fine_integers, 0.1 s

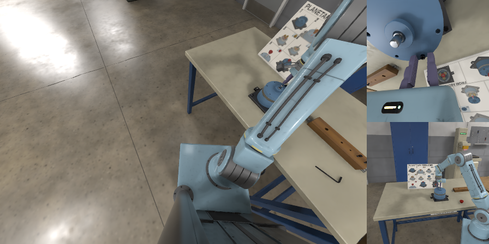R 476 -302 964, 1 1 -100, 98 21 1, 21. Camera 2 188 1429, 43 3 -90, 6 -100 0
47553,-30182,96372,19716,24407,166,2094

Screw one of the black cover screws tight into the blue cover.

47312,-29742,96369,13151,28475,127,2155
